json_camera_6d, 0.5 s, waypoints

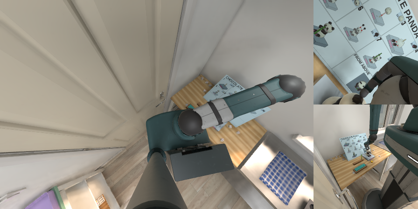R 591 104 914, 18 54 82, 80 -57 20, 6, tips 15 31 124, 15 62 126, 6 44 73. Base. Camera 1027, 0 -36 -93
{"arm": {"position": [0.591, 0.104, 0.914], "rotation": [-0.577, -0.619, 0.533, 0.796, -0.572, 0.197], "gripper": 0.006, "thumb": [0.015, 0.031, 0.124], "index": [0.015, 0.062, 0.126], "middle": [0.006, 0.044, 0.073]}, "base": [0.000, 0.000, 0.000]}

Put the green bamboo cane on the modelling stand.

{"arm": {"position": [0.586, 0.094, 0.882], "rotation": [-0.570, -0.623, 0.535, 0.801, -0.566, 0.194], "gripper": 0.006, "thumb": [0.015, 0.032, 0.124], "index": [0.015, 0.063, 0.126], "middle": [0.006, 0.044, 0.074]}, "base": [0.000, 0.000, 0.001]}
